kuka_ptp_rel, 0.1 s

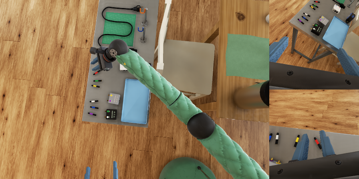R joints 70 2 -21 32 -122 73 -57, 1158 -42 122, 30 64 -71, 90 -43 0, 26. L joints 64 62 -62 128 55 -57 -134, 739 204 234, 66 -42 -62, -43 -89 14, 110. Torso joints 635. Camera 816 -46 1028, 12 -9 -99, -63 -77 -1

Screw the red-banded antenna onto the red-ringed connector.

R: PTP_REL {A1 -0.09, A2 -0.14, A3 0.75, A4 -0.08, A5 -0.65, A6 0.17, A7 -0.24}
L: PTP_REL {A1 -0.10, A2 0.03, A3 -0.02, A4 0.04, A5 -0.10, A6 0.06, A7 0.04}
SET_torso({t1 -9.0})
